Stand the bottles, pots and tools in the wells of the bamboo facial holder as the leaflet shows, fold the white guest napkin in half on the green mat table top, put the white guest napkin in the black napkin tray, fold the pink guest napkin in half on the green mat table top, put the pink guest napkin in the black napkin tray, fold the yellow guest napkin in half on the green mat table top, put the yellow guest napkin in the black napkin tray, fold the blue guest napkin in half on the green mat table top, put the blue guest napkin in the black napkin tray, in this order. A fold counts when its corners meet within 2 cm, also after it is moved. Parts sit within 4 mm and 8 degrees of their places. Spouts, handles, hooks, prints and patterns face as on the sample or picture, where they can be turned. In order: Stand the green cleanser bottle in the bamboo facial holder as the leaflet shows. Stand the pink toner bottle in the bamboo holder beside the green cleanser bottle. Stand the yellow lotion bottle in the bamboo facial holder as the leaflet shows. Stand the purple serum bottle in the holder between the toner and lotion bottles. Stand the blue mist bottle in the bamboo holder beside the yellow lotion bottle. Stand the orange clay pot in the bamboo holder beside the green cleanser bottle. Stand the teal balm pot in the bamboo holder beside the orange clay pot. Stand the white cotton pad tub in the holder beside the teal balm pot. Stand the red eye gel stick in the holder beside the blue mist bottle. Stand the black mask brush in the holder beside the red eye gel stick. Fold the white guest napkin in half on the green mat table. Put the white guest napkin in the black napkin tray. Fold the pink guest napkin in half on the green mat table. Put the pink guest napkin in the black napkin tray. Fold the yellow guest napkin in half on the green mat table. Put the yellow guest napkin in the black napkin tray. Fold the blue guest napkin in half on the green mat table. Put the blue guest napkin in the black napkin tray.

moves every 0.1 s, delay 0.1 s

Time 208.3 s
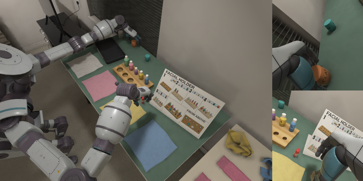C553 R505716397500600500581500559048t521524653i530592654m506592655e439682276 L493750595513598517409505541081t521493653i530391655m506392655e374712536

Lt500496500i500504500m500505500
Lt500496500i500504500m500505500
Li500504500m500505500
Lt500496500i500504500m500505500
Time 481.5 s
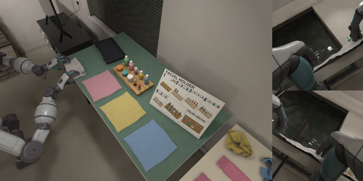C553 R364764494558553562536415538066t521514653i530601655m506601655e329765334 L337765532576553538452585476065t521485653i530399655m506399655e175756548

R487500491e498500492 L489500492e493498501
R490504493e496502493 L492505494e495500500
R494508496e495503495 L496508496e497502498
R496510499e496504498 L498510498e498504497
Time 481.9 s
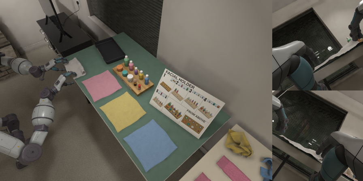C553 R359765490559553562536415538066t521514653i530601655m506601655e327765330 L332767529576553538452585476065t521485653i530399655m506399655e172756548

R499508500 L500507500e499503498
R500505500 L500504500e500501499
hold
hold
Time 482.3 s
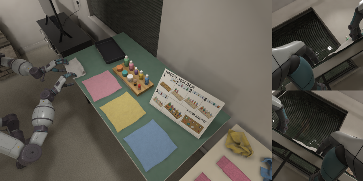C553 R359767490558552562536415538066t521514653i530601655m506601655e326766330 L332768529576553538452585476065t521485653i530399655m506399655e172757547

hold
hold
L500501501
R500501500
R500502500 L500502500
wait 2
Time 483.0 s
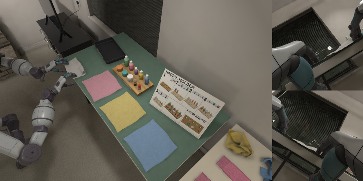C553 R359768490558553562536415538067t521514653i530601655m506601655e326766330 L332769529576553538452585476065t521485653i530399655m506399655e172757547

hold
L500500500
R499501499 L498500499
R497501497 L495501497
R495501496 L493501495
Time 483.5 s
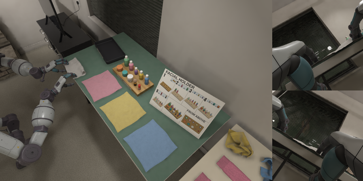C553 R358768490558553562536415538067t521514653i530602655m506602655e326767329 L331769528576553538452585476066t521485653i530399655m506399655e171757547

R494501495 L493501494
R494501496 L493500494
R494500496 L493501494
R494500496i500498500 L492501494
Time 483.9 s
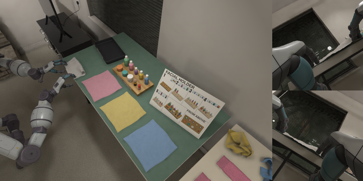C553 R356768488559552562536415538068t521514653i530603655m506602655e325767328 L329769526576553538452585476066t521485653i530399655m506398655e170758547

R494501496m499498500 L492501494
R496501497 L494500496
Ri500498500
hold
